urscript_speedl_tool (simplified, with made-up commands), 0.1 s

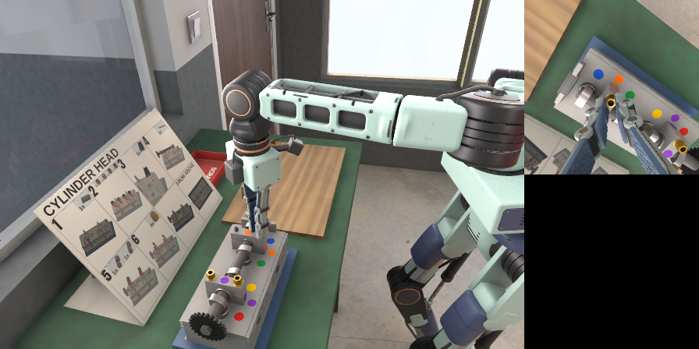R -39 545 625, 0 100 0, 54 1 -84, 12. Base. Camera 688, -3 56 83, 100 6 0

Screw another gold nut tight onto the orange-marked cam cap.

speedl(in_tool([-0.002, 0.003, 0.003, 0.02, 0.02, 1.90]), a=5)
rq_move(255)
set_base([0.000, 0.000, 0.00])
